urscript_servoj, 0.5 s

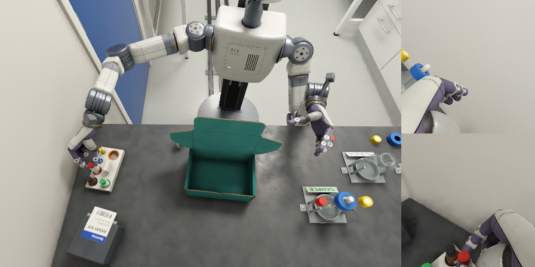R joints 78 64 -59 83 52 -66 91, 702 -478 904, 55 32 -77, 50 -86 0, 5, tips 15 32 124, 16 60 126, 7 45 63, -10 42 57, -22 42 51. L joints 29 17 4 142 18 -73 100, 525 207 1035, 71 -70 8, -70 -71 -7, 96, tips 15 12 123, 21 -106 124, 4 -106 125, -13 -107 122, -28 -104 102. Torso joints 465. Base. Camera 892 -65 1638, -46 -7 -89, -18 98 1
servoj([1.3622, 1.1109, -1.0289, 1.4442, 0.9009, -1.1548, 1.5906]) # right
rq_move(240) # right
set_thumb([0.015, 0.032, 0.124]) # right
set_index([0.016, 0.060, 0.126]) # right
set_middle([0.007, 0.045, 0.063]) # right
set_ring([-0.010, 0.042, 0.057]) # right
set_little([-0.022, 0.042, 0.051]) # right
servoj([0.5029, 0.2992, 0.0670, 2.4826, 0.3161, -1.2768, 1.7378]) # left
rq_move(0) # left
set_thumb([0.015, 0.012, 0.123]) # left
set_index([0.021, -0.106, 0.124]) # left
set_middle([0.004, -0.106, 0.125]) # left
set_ring([-0.013, -0.107, 0.122]) # left
set_little([-0.028, -0.104, 0.102]) # left
set_torso([0.465])
set_base([0.000, 0.000, 0.0000])

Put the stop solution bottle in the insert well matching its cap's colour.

servoj([1.3415, 1.1163, -1.0311, 1.4514, 0.8906, -1.1365, 1.6062]) # right
rq_move(255) # right
set_thumb([0.016, 0.042, 0.121]) # right
set_index([0.018, 0.049, 0.122]) # right
set_ring([-0.010, 0.042, 0.056]) # right
set_base([0.000, 0.000, 0.0001])
